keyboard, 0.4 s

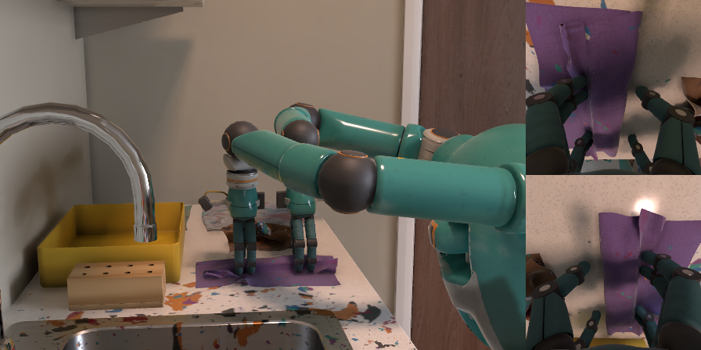R 71 393 1223, 1 100 3, 12 3 -99, 70, tips 0 -42 145, 12 46 146, -12 45 147. L -41 393 1208, 0 100 4, -10 -4 99, 68, tips 0 41 146, 12 -45 146, -12 -44 146. Base. Camera 412, 0 18 98, 100 1 0

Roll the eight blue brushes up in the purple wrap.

R> f1 w5 z10 thumb 0 -5 0 index 0 -1 1 middle 0 5 0 L> r4 w3 i4 j1 z14 thumb 0 5 0 index 0 -5 0 middle 0 -5 0
